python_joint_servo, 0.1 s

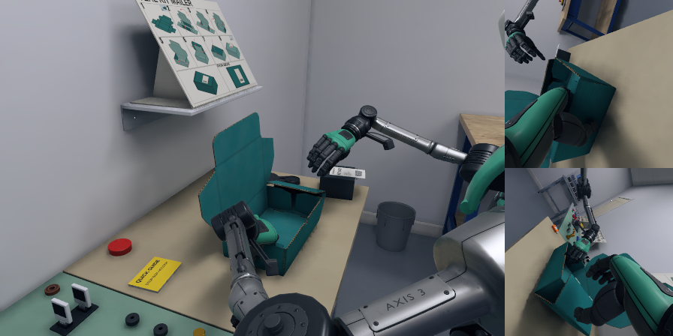R joints 44 42 -24 85 110 -79 -93, 533 -163 156, 34 48 -81, -28 87 40, 60, tips 15 11 125, 21 84 126, 4 88 125, -13 85 122, -28 87 109. L joints 56 53 -65 97 96 -44 -79, 525 128 30, 45 -11 -88, 11 99 -7, 2, tips 18 -43 122, 21 -62 125, 4 -57 124, -12 -54 120, -27 -57 108. Torso joints 291. Base. Camera 66 636 521, 63 -69 -37, -74 -68 1
right.servo_j([0.764, 0.725, -0.424, 1.475, 1.928, -1.377, -1.617])
right.gripper.move(0.060)
right.move_thumb(0.015, 0.011, 0.125)
right.move_index(0.021, 0.084, 0.126)
right.move_middle(0.004, 0.088, 0.125)
right.move_ring(-0.013, 0.085, 0.122)
right.move_little(-0.028, 0.087, 0.109)
left.servo_j([0.973, 0.931, -1.133, 1.695, 1.681, -0.776, -1.372])
left.gripper.move(0.002)
left.move_thumb(0.018, -0.043, 0.122)
left.move_index(0.021, -0.062, 0.125)
left.move_middle(0.004, -0.057, 0.124)
left.move_ring(-0.012, -0.054, 0.120)
left.move_little(-0.027, -0.057, 0.108)
torso.move(0.291)
base.move(0.000, 0.000, 0.000)

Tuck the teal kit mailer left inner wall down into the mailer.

right.servo_j([0.765, 0.724, -0.425, 1.475, 1.926, -1.376, -1.618])
right.move_thumb(0.015, 0.009, 0.125)
right.move_index(0.021, 0.085, 0.126)
right.move_middle(0.004, 0.085, 0.125)
right.move_ring(-0.013, 0.084, 0.122)
left.servo_j([0.979, 0.907, -1.129, 1.653, 1.719, -0.830, -1.446])
left.gripper.move(0.000)
left.move_thumb(0.019, -0.069, 0.107)
left.move_index(0.020, -0.043, 0.118)
left.move_middle(0.005, -0.049, 0.121)
left.move_ring(-0.012, -0.053, 0.120)
